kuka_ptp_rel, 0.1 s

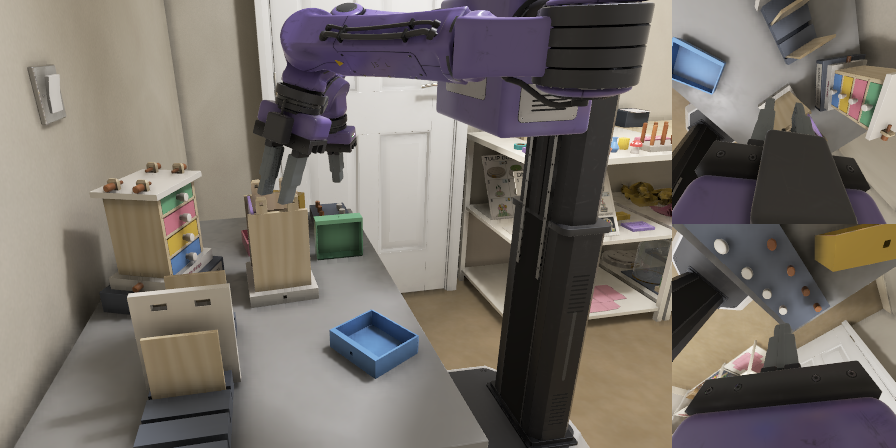R joints 105 45 55 125 62 88 -11, 365 -178 118, -8 -15 -98, 88 -48 0, 0. L joints 86 66 94 116 47 94 -104, 518 258 223, 30 -2 -95, 76 -60 25, 27. Torso joints 791. Base. Camera 520 936 428, -12 -92 -36, -99 14 -3

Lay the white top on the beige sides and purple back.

R: GRIP(0.1)
L: PTP_REL {A1 -0.62, A2 2.58, A3 -1.22, A4 1.49, A5 -2.22, A6 -2.89, A7 -1.73}
